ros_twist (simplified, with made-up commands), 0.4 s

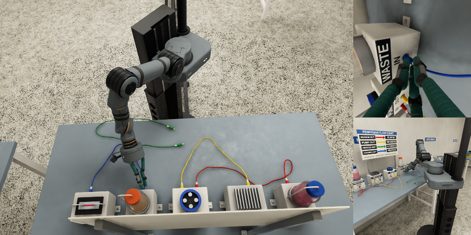R 337 -577 58, 62 -38 -69, -79 -25 -56, 10. Base. Camera 668 -635 1122, -37 35 -86, 75 67 -5

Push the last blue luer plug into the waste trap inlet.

twist: {linear: {x: 0.002, y: 0.001, z: 0.000}, angular: {x: 0.01, y: 0.02, z: 0.00}}
gripper: {position: 0.022}
cmd_vel: {linear: {x: -0.001, y: 0.001}, angular: {z: -0.001}}
